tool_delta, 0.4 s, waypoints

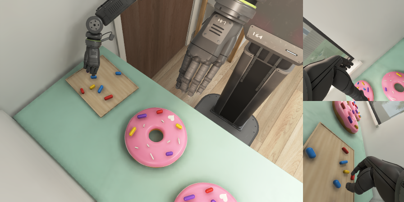R -255 813 610, -34 94 -7, 18 -1 -98, 12, tips 12 22 104, 13 57 106, 5 36 62, -8 34 55, -18 32 50. L 90 358 273, 0 100 0, 63 0 77, 81, tips 13 10 103, 18 -89 104, 3 -90 105, -11 -90 102, -24 -88 86. Base. Camera 1683, 1 87 49, 100 -1 0

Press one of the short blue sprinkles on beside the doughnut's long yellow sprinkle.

R505489526505497509501t500500500i499500500m500500500r500500500l500500500 L500500500500500500500 B500500500
